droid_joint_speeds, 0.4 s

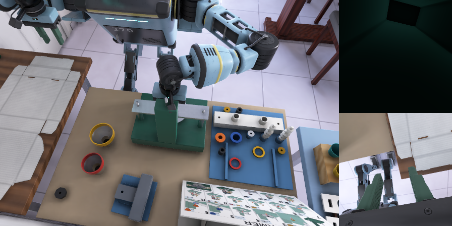R joints 143 58 -71 133 125 -108 83, 322 -237 323, -1 0 -100, 0 -100 0, 43. L joints 127 49 -88 117 94 -93 68, 460 212 171, 1 1 -100, -1 -100 -1, 19. Torso joints 328. Base. Camera 887 277 871, -50 -8 -86, -14 99 -1

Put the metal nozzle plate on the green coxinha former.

[0.00, 0.00, 0.00, 0.00, 0.00, 0.00, 0.00, 0.61, 0.00, 0.00, 0.00, -0.01, 0.01, -0.01, -0.01, 0.80, 0.000, 0.000, 0.000, 0.000]
